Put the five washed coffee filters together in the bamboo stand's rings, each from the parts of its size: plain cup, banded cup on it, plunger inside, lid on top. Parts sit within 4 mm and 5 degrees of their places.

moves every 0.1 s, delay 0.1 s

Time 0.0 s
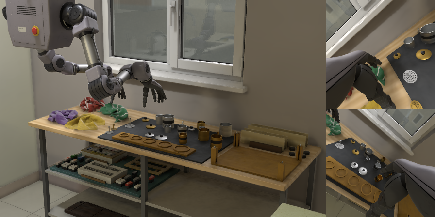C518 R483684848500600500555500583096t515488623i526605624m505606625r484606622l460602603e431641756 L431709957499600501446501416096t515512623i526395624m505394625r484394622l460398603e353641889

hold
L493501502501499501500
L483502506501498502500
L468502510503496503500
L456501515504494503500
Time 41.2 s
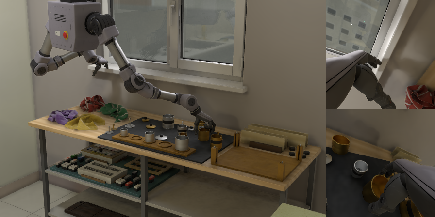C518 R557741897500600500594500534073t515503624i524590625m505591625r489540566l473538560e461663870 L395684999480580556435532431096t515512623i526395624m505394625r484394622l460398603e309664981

Rt500511500i499490500m500490500
Rt500502500i500499500m500499500
Rt500508500i500497500m500497500r500500499l500500499
Rt501517499i500493500m500493499r500500497l500500497
Rt501523497i499489499m500489498
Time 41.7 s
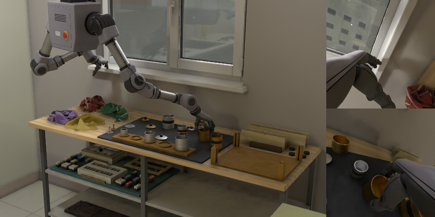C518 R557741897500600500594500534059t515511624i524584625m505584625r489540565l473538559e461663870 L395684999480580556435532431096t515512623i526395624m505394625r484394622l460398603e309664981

R500499500r500500497l500500497
R500491500t502523497i499487499m500487498r500500497l500500498
R500480499i499487499l500500498
R496467497500501499500t502523496r500500497l500500498
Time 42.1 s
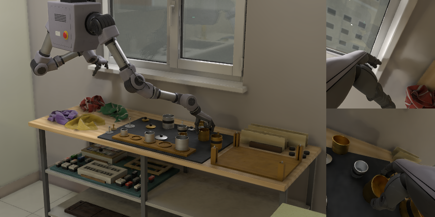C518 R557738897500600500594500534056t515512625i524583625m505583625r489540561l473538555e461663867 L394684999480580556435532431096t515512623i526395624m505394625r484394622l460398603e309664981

R489461493500503500500l500501498
R476467485500503500500r500501497l500501498
R465476478501503500500
R457488474501503501500
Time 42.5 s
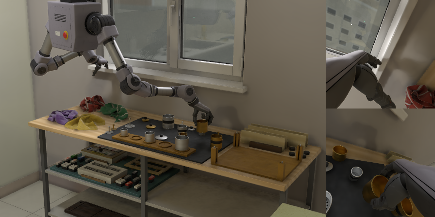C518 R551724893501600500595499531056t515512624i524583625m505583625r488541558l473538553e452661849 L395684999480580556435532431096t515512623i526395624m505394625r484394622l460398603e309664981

R455495473500503501500r500501499l500501499
R455498473500503501500
R455499473500503500500
R456499473501503500500r500501499l500501499
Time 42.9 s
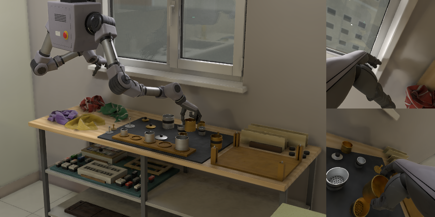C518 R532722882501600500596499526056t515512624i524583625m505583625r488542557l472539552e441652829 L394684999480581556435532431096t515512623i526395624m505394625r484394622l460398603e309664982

R454500472501503501500
R455502472500503501500
R456505473500503501500
R461513477500503500500
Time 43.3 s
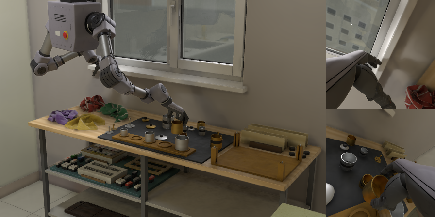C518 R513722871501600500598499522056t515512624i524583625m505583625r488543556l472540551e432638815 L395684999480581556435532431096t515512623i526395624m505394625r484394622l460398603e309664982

R468521481500503500500
R480524488501503501500
R490522494
R498513498
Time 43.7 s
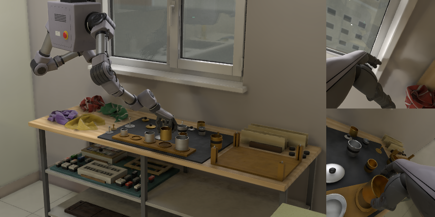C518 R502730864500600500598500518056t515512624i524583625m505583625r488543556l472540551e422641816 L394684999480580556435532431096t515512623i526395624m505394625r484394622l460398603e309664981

hold
hold
hold
R500502500
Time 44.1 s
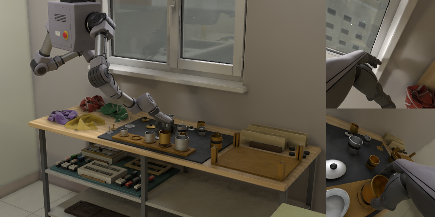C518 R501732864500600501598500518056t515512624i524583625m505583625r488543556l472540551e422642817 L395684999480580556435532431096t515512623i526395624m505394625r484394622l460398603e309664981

R500505500
R500507500
R500508500
R500507500
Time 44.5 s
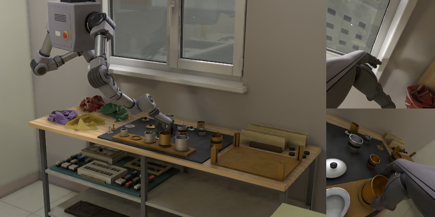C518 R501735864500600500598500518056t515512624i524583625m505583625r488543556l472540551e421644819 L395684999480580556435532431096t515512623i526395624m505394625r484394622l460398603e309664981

R500506500
R500504500
hold
hold
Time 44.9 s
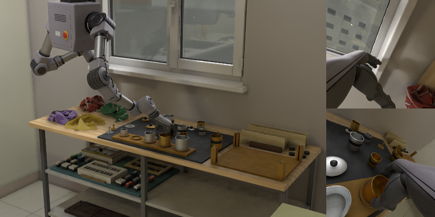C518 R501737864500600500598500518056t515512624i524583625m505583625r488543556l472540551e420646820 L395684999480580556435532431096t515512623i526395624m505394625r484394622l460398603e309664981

hold
Rt501512499i500494500m500494499
Rt500499500i500499500m500499500
Ri500501500m500501500
hold
Rt500501500i500501500m500501500
Rt500499500i500501500m500501500
Rt500495500i500505500m500505500
Rt500491500i501508500m500508500r500498505l500499504
Rt500494500i501506500m500506500r500497506l501497505
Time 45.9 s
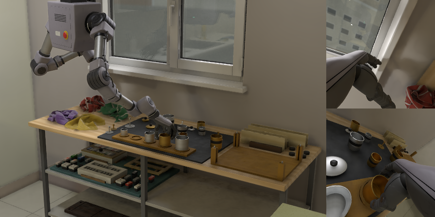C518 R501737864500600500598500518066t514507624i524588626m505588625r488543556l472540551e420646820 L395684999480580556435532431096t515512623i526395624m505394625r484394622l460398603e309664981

Ri500502500m500502500r500498507l501498506
R501494500r500499505l500499504
R501484500m500499500r500500504l500500503
R506475505499498500500l500500502
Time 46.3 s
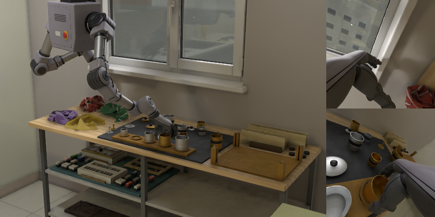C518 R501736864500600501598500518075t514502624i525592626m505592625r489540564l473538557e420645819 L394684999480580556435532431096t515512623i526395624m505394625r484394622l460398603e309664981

R515470514499496500500
R525473525500494500500
R534483533500494500500
R537493537500494500500
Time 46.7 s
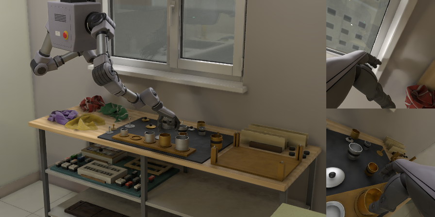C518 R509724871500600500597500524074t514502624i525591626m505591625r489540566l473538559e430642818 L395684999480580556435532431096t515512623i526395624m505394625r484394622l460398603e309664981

R539498540500494500500
R539500538500493500500
R539501538500493500500
R539501538500494499500
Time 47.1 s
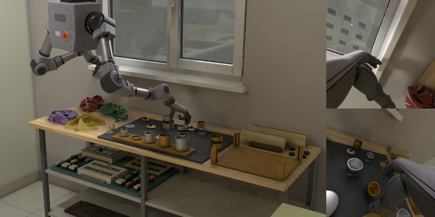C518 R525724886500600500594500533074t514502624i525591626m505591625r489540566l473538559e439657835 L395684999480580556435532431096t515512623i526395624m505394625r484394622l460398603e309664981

R539501539500494499500
R539501538499494499500
R539501538499494500500
R537504537500494500500
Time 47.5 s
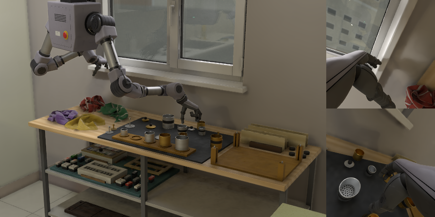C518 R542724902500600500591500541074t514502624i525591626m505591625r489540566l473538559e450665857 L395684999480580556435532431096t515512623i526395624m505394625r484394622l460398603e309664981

R536508535500494499500
R529513528500495499500
R518517518500496499500
R507516507
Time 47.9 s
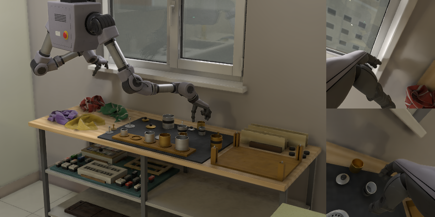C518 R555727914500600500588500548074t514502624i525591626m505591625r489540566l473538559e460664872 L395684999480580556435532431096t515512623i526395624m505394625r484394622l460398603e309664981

R502508501499499500500
hold
hold
R499501499
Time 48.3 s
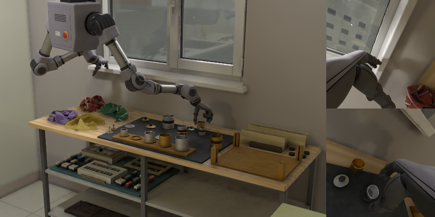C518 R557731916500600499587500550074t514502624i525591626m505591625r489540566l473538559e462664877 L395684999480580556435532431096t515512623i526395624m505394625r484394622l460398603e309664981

hold
hold
R500501500
hold
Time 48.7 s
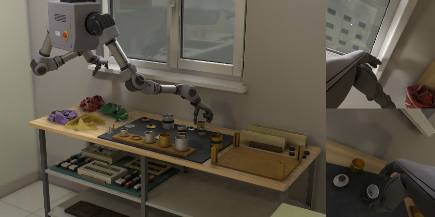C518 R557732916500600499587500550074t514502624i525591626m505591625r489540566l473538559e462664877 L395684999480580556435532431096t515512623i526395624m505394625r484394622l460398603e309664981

hold
hold
R500507500501500500500t501503500i500497500m500497500
R500515500t501507500i499494500m500493500
R500522501t500510500i499491500m500495500
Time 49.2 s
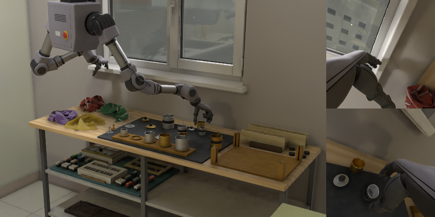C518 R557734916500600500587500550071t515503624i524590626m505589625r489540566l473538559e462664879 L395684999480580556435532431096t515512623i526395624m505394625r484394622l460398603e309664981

R500523501t500505500i500496500m500495500
R500520501t500504500i500496500m500495500
R500516499t500503500i500499500m500497500
R500509500500499499500t501510499i500495499m500495499r500500498l500500498
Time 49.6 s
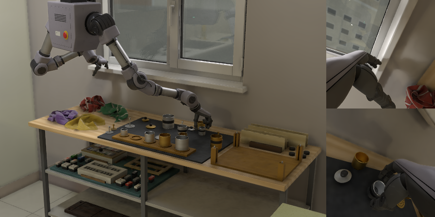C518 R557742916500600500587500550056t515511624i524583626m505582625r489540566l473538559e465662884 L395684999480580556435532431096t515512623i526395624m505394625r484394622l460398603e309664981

R500503500t500501500i500499500m500499500r500500501l500500501
Rr500500501l500500501
Ri500501500l500500501
hold
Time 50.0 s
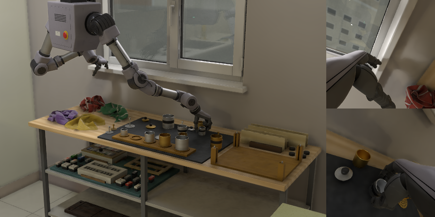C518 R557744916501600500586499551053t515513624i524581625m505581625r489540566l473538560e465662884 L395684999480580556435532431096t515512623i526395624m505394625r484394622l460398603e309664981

hold
hold
R500499500
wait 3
Rt500504500i500496500m500496500
Rt500507500i499493500m500493500
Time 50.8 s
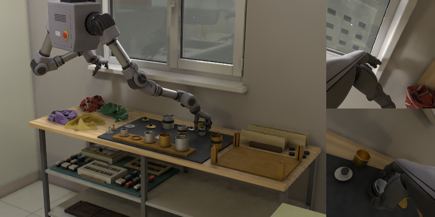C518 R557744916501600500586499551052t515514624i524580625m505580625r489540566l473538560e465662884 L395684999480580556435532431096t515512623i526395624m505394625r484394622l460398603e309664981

Rt500510500i499490500m500490500
Rt500510500i499490500
Rt500504500i500496500m500495500
Rt500502499i500499500m500498499
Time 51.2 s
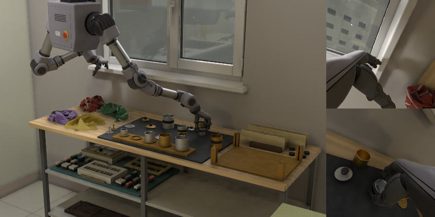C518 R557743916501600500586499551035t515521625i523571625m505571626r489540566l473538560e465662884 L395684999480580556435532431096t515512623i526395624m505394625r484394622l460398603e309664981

Rt501512497i500496499m500494498r500500498l500500498
Rt502521495i499491498m500491497r500500497
R500494500t502522494i499490497m500490496r500500497l500500497
R501483500500498500500t502522494i499488497m500488496r500500497
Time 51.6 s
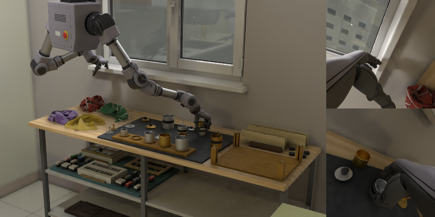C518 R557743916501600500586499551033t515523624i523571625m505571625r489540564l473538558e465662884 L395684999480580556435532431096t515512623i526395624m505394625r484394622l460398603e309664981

R499468499500493500500t502522494r500500497l500500498
R496455499500488500500r500500497l500500498
R483455497500484501500r500500497l500500498
R466464495500482501500
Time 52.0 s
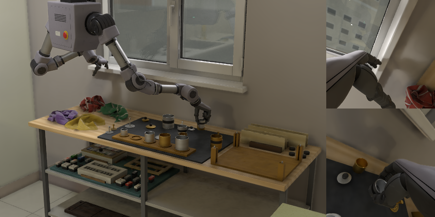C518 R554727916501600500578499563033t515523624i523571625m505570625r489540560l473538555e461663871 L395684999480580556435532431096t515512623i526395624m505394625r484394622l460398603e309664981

R450480493500481501500r500501497l500501498
R442492492500481501500
R441499492501481501500
R440501492501481501500r500501499l500501498
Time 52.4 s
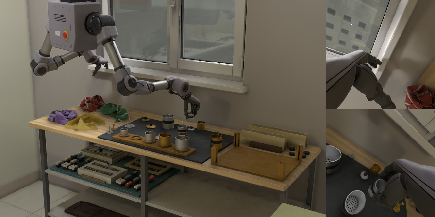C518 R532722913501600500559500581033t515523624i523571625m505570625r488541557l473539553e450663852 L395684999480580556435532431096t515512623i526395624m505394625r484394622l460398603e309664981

R441502492501481501500
R441502492500481501500
R440502491500481501500
R441502491500482501500
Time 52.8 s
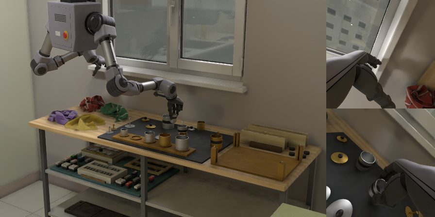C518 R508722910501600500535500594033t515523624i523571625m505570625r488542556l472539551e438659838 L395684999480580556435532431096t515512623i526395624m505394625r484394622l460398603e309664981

R442502492500482501500
R441502492500481501500
R440502492501481501500
R440502491501481501500
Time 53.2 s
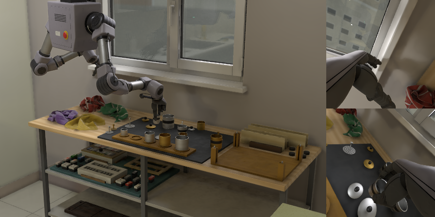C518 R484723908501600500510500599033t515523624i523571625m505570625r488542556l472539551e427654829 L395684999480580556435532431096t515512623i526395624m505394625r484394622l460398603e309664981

R440502491500481501500
R440502492500481501500
R443503493500482501500
R444505492500482501500
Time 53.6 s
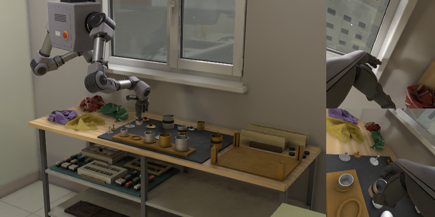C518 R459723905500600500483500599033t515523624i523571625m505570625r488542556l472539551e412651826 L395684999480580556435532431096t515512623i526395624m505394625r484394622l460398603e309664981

R452507493500485501500
R465510495500488501500
R480510498500492501500
R492506499
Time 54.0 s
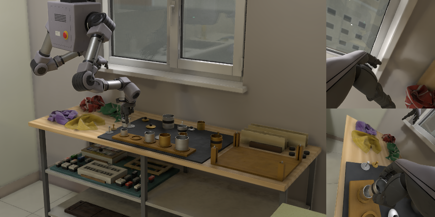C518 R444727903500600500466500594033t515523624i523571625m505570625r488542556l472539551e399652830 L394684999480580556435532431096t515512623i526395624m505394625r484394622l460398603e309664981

hold
hold
hold
R500503500
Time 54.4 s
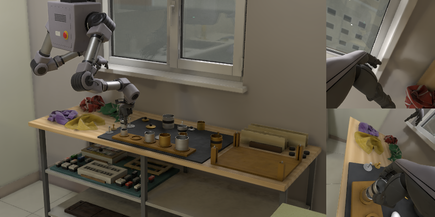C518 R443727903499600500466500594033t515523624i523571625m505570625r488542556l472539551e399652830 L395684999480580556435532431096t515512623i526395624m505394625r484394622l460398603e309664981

R500506500
R500508500
R500508500
R500508500
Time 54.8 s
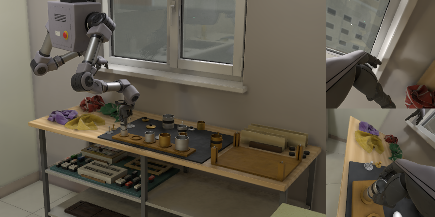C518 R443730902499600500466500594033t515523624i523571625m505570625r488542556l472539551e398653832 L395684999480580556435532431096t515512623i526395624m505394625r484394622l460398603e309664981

R500507500
R500504500
hold
hold
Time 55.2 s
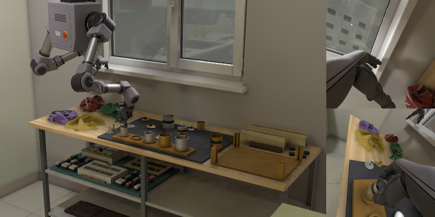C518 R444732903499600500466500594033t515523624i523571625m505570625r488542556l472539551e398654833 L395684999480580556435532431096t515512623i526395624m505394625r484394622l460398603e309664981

Rt501517496i499491498m500492498r500501499l500501500
Rt500506499i500497499m500497499r500501500
Rt500499500i500501500m500501500r500499500l500499500
Rr500499501l500499500
Ri500501500m500501500
Rt500499500i500501500m500501500
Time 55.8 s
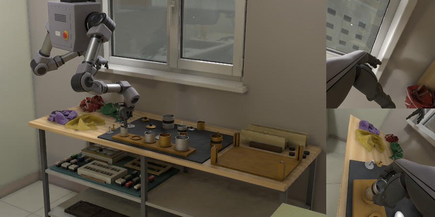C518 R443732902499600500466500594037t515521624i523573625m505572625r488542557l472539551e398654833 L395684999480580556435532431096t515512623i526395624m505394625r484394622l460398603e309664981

Rt500497500i500503500m500503500
Rt500493500i501507500m500507500r500499502l500499502
Rt500491500i501510500m500510500r500499505l500499505
Rt500490500i501511500m500511500r500499505l500499506
Rt500490500i501510500m500510500r500499506l500499505
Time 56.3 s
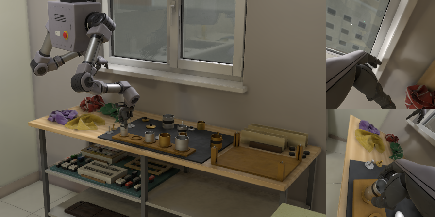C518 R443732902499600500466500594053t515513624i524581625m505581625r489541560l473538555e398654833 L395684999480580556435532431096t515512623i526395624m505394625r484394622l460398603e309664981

Ri501505500l500500503
Rr500500503l500500502
hold
R500498500r500500501
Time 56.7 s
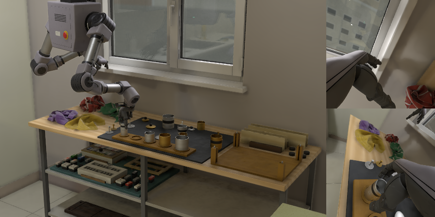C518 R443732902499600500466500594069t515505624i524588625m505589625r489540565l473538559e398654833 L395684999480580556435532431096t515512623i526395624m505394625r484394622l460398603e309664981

R501489500
R504478500
R518471502
R533471504
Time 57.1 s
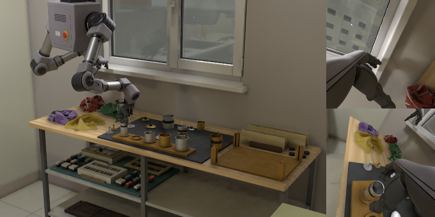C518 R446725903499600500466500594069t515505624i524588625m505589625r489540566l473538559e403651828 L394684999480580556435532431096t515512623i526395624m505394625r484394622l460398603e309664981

R548480506500500499500
R554493507
R558501508500500500500
R558503507
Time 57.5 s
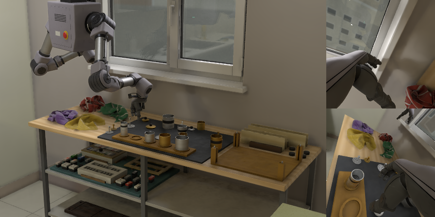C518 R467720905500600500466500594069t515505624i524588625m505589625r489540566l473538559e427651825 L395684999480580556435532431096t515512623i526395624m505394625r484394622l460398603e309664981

R557503506
R557504507
R557504508
R558504507
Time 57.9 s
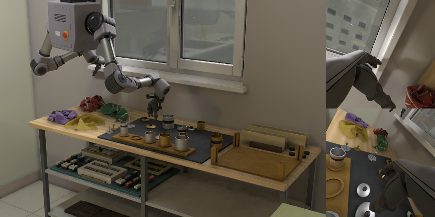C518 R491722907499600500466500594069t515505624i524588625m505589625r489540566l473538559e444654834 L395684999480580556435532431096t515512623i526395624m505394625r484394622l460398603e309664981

R558504506
R556504507
R555506508
R551508507499500499500
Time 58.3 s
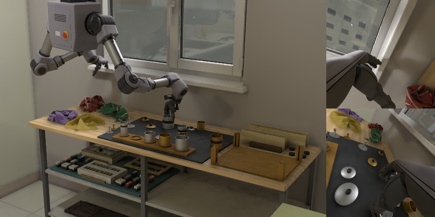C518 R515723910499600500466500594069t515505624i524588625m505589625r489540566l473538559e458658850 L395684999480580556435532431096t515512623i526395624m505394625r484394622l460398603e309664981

R540510505
R525511502
R511509500
hold
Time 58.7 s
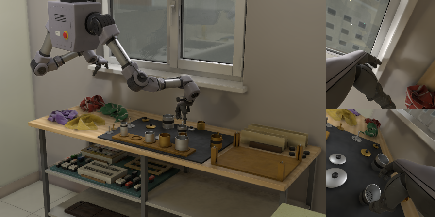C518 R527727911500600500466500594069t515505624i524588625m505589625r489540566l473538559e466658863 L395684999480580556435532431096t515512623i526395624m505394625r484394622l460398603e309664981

R500501500500500499500
hold
R499501500
R500507501
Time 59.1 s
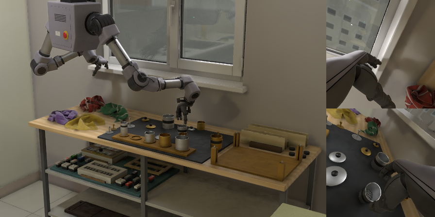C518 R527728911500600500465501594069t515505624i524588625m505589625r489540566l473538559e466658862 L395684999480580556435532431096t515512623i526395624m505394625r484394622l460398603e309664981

R500515501
R499522501
R500525500
R500522500
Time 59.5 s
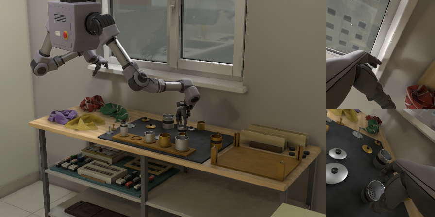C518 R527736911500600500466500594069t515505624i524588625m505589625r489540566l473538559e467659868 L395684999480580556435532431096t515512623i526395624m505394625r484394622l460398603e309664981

R500516500
R500508500
R500503500
hold
